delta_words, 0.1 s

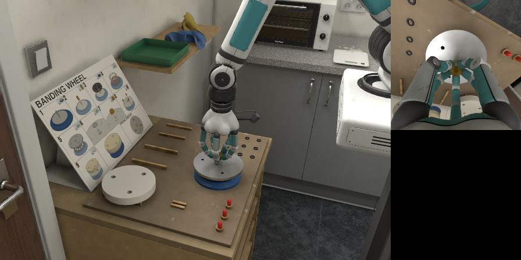R 81 620 918, 1 100 0, -77 0 -64, 22, tips 0 -18 146, 17 -5 146, 11 16 146, -11 16 146, -17 -6 146. Base. Camera 1562, 1 51 86, 100 -2 0

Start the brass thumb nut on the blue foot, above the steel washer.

R down 3 close 15t500514493i483505490m488483489r510486491l514507492 B500500500
